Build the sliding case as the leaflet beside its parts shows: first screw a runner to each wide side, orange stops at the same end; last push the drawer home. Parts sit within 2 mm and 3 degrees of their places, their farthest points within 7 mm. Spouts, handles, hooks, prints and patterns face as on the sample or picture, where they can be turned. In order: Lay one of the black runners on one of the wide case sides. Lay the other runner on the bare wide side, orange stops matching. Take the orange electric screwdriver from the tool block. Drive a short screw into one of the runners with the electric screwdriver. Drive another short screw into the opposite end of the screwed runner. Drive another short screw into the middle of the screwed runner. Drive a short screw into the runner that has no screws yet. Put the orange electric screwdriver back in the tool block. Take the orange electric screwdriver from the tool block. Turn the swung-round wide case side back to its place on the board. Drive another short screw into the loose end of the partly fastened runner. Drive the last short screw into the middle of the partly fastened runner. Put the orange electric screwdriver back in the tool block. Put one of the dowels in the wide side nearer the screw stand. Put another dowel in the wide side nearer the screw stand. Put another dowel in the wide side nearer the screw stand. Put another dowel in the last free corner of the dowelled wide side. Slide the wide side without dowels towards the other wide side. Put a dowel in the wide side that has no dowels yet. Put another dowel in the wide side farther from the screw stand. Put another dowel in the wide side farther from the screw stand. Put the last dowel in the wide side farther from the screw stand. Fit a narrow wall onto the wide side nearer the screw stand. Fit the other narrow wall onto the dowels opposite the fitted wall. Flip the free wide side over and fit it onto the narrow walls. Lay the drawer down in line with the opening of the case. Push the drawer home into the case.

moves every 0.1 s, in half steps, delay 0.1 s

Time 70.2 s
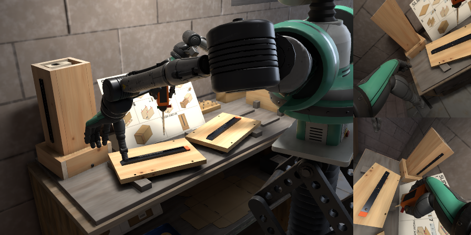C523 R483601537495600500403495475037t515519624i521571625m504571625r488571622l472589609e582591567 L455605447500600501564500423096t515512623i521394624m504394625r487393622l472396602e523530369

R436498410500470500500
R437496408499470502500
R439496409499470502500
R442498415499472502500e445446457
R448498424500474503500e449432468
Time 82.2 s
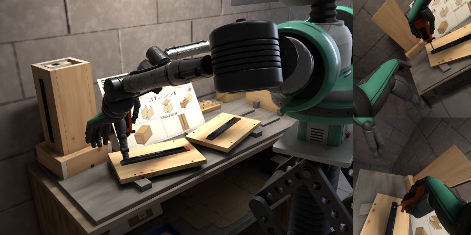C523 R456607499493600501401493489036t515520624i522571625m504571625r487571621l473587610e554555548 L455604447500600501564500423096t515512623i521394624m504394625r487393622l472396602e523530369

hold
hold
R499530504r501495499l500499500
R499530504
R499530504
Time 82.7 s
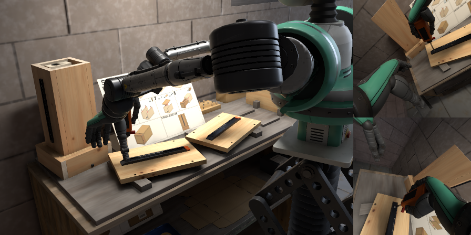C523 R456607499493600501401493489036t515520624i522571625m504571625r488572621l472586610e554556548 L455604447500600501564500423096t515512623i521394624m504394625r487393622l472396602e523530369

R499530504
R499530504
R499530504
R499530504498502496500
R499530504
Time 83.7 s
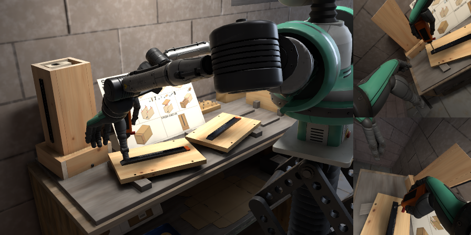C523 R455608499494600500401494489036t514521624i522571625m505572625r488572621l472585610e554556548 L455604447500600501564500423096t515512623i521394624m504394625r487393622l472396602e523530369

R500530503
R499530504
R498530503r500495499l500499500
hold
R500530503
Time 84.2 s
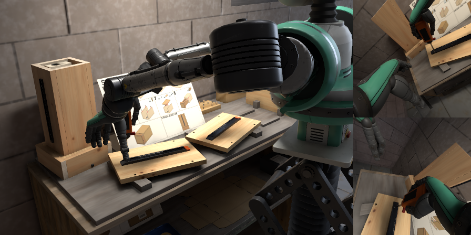C523 R455609499494600499401493489036t512520624i522570625m505572625r488573621l472585610e554557549 L455604447500600501564500423096t515512623i521394624m504394625r487393622l472396602e523530369

R499530504
R499530504
hold
R499530504
hold
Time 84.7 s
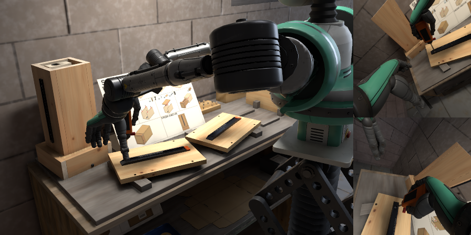C523 R456609499494600499401493489036t511521624i522570625m505572625r487574621l472584610e554557549 L455604447500600501564500423096t515512623i521394624m504394625r487393622l472396602e523530369

hold
hold
hold
hold
hold
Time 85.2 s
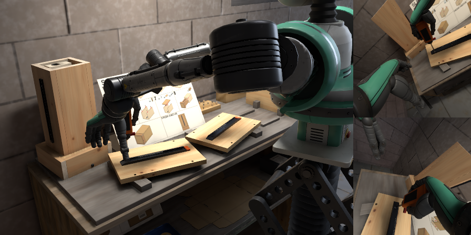C523 R456609499494600499401494488036t509520624i522569625m505572625r487575622l472584610e554557549 L455604447500600501564500423096t515512623i521394624m504394625r487393622l472396602e523530369

R499528504t511540485i498481494r500494499l500499500
R499530504
hold
R499530504
hold
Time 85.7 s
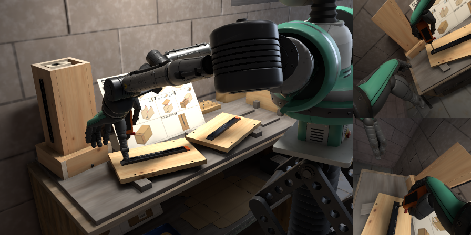C523 R456610499494600498401493488035t504519623i522567624m505572625r487575622l472583610e554557549 L455604447500600501564500423096t515512623i521394624m504394625r487393622l472396602e523530369

hold
R498530506
R498526506t514537489i499486496m499489497r501495499
R498514506t514533492i499489497m499491498r501496499
R499502504t514530493i499491497m499492498
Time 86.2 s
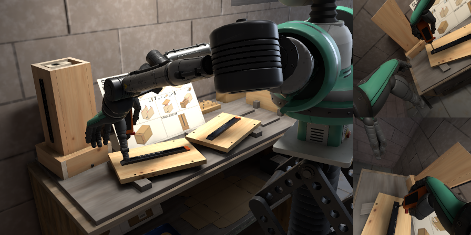C523 R456610499494600499401494488035t503519623i522566624m505571625r487575621l472583610e554558549 L455604447500600501564500423096t515512623i521394624m504394625r487393622l472396602e523530369

R498488503t513528494i499491497r500497500
R499476502t511526495i499491498m499492498
R500468500t506524495i499489497
R503468500t501522495i499487497m500493498
Rt499522495
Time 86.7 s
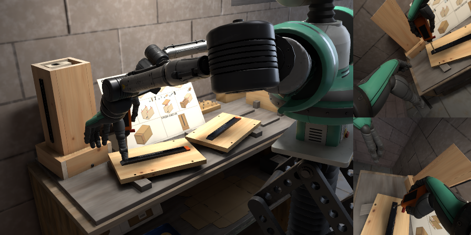C523 R455606500495600499401495490037t511520624i522570625m504572625r487574622l472583610e554556549 L454605448500600501564500423096t515512623i521394624m504394625r487393622l472396602e523530369

Rt498521495i499487497
R500498500i499488497
Rt499521495
R505494504
R513486515500502500500
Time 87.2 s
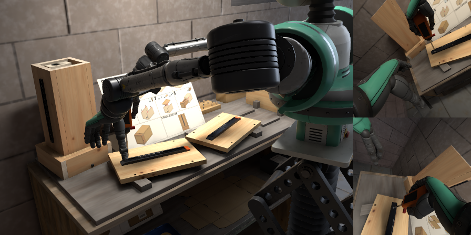C523 R455604500495600498401495490037t507519624i521569625m504572625r487575622l472583610e554555549 L454605447500600501564500423096t515512623i521394624m504394625r487393622l472396602e523530369

R527480536500504500500t499520495i500489497r501497499e520484543
R545484560500508500500e535484565
R558492578500510500500e549490581
R565498586501512498500e559496581
R568502588501512498500i499491498r501498500e564498577
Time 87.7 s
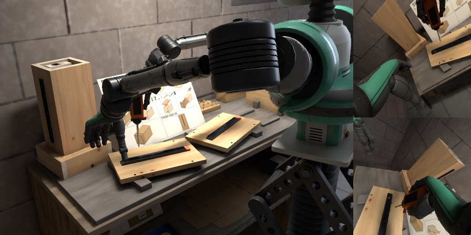C523 R465601513494600499400494496037t506519623i522568625m504572625r488575621l472583610e561552562 L455605447500600501564500423096t515512623i521394624m504394625r487393622l472396602e523530368

R568496588501512498500e572494574
R570502590501512498500e576498569
R568500588501512498500e575498560
R567500590501510498500e581498555
R567498590501510498500e580498547
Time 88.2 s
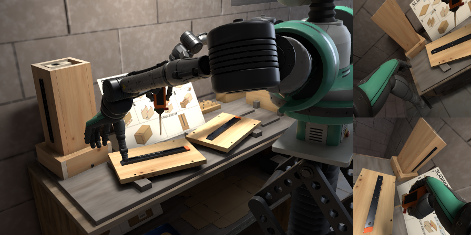C523 R483601536494600500400494507037t506519623i521568625m504572625r488575622l472583610e580552581 L455605447500600501564500423096t515512623i521394624m504394625r487393622l472396602e523530369

R567498590501512498500e587496542
R568500588500512497500e584498535
R568498588501512498500e586496529
R568500588501512498500e588498523
R567496590501512498500e591496517
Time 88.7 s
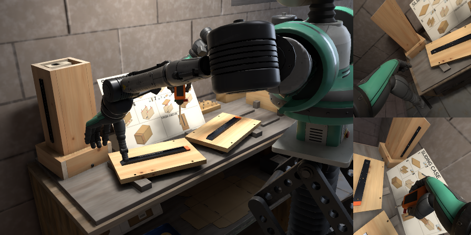C523 R501601559495600502402495517037t506519623i521568625m504572625r488575622l472583610e602551591 L455605447501600501564500423096t515512623i521394624m504394625r487393622l472396602e523530369

R567498590501512498500e584496509
R567500587501512498500
R567498587501512498500
R567500587501512498500
R567500587501512498500
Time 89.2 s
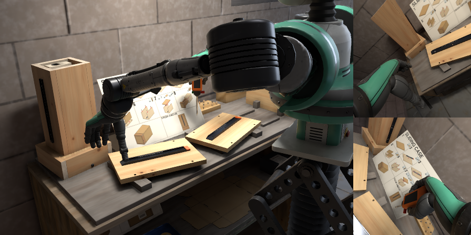C523 R519601583496600503404495528037t506519623i521568625m504572625r488575622l472583610e625551594 L455605447500600501564500423096t515512623i521394624m504394625r487393622l472396602e523530369

R564498590503510500500
R556498594503510500500
R537498599501510498500
R506498601501508498500
R475500597501506498500e465496509
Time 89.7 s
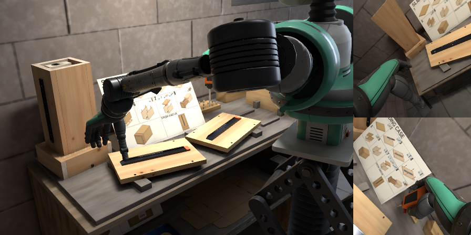C523 R532601608497600504407495537037t506519623i521568625m504572625r488575622l472583610e641551591 L455604447500600501564500423096t515512623i521394624m504394625r487393622l472396602e523530369

R452502584e439496513
R449510566
R458524544
R474530528502500501500
R489532511
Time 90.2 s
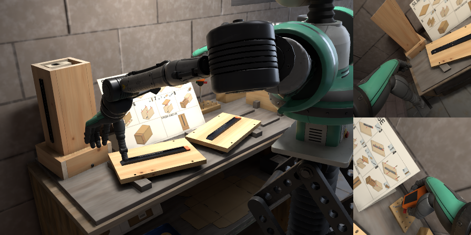C523 R522605626498600504408496538037t505519623i521568625m504572625r488575622l472583610e629552593 L454605448500600501564500423096t515512623i521394624m504394625r487393622l472396602e523530369

R499526502
R500512497
hold
hold
hold
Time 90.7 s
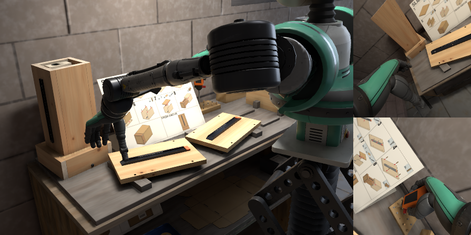C523 R521610627497600505408495538037t505519623i521568625m504572625r488575622l472583610e626554593 L455605448500600501564500423096t515512623i521394624m504394625r487393622l472396602e523530369

hold
R501502498
R501506498499500502500
R501506498
hold
hold
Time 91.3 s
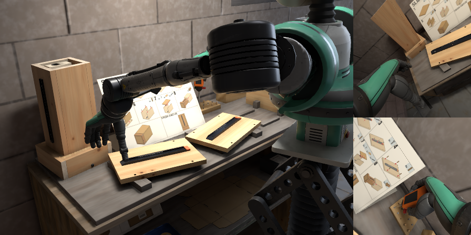C523 R521611626496600504408495538037t505519623i521568625m504572625r488575622l472583610e627554593 L455605448500600501564500423096t515512623i521394624m504394625r487393622l472396602e523530369

hold
R502498501
R502500501
hold
hold
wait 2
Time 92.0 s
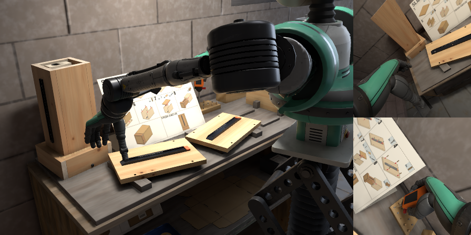C523 R521611627496600504408495538037t505519623i521568625m504572625r488575622l472583610e627554593 L455605448500600501564500423096t515512623i521394624m504394625r487393622l472396602e523530369

hold
hold
R500500500
hold
hold
